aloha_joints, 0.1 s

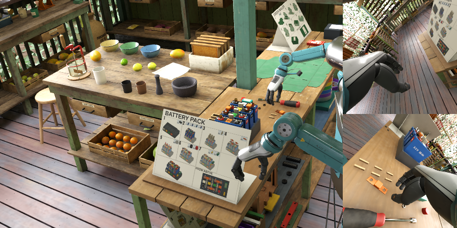R joints 78 97 -84 95 125 -56 -67, 389 -493 927, 1 -1 -100, 64 77 0, 25, tips 15 27 124, 21 67 125, 4 67 125. L joints 6 106 30 105 99 -77 24, 449 431 1195, 0 0 -100, -100 -1 0, 43, tips 15 -18 125, 21 -76 126, 5 -76 126. Torso joints 286. Base. Camera 372 1424 2036, 25 -82 -51, -97 -22 -12
[0.108, 1.849, 0.518, 1.837, 1.727, -1.340, 0.411, 0.45, 0.015, -0.018, 0.125, 0.021, -0.076, 0.126, 0.005, -0.076, 0.126, 1.367, 1.698, -1.471, 1.666, 2.189, -0.974, -1.163, 0.26, 0.015, 0.027, 0.124, 0.021, 0.067, 0.125, 0.004, 0.067, 0.125, 0.286, 0.000, 0.000, 0.000]

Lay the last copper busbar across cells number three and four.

[0.108, 1.848, 0.518, 1.838, 1.727, -1.341, 0.411, 0.45, 0.015, -0.018, 0.125, 0.021, -0.076, 0.126, 0.005, -0.076, 0.126, 1.365, 1.708, -1.472, 1.684, 2.186, -0.967, -1.157, 0.29, 0.015, 0.024, 0.124, 0.021, 0.070, 0.125, 0.004, 0.070, 0.125, 0.286, 0.000, 0.000, 0.000]
